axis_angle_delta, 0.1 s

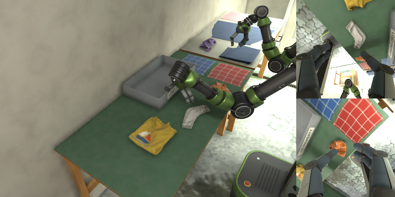R 530 -236 307, 17 0 -99, -69 -71 -12, 40, tips 0 -29 146, 12 28 147, -12 28 147. L 562 402 267, -20 -30 -93, 83 -56 0, 75, tips 0 46 145, 12 -46 147, -12 -45 146. Base. Camera 139 1255 1004, 48 -61 -62, -81 -59 -4

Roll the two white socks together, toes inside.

right position: 0.1 0.1 0.0; gripper: 4.0; thumb: 0.0 0.0 0.0; index: 0.0 0.0 0.0; middle: 0.0 0.0 0.0
left position: 0.1 0.1 -0.1; rotation: 0.44 0.90 -0.01 0.1; gripper: 7.5; thumb: 0.0 0.0 0.0; index: 0.0 0.0 0.0; middle: 0.0 0.0 0.0
base: 1.4 5.3 -0.1
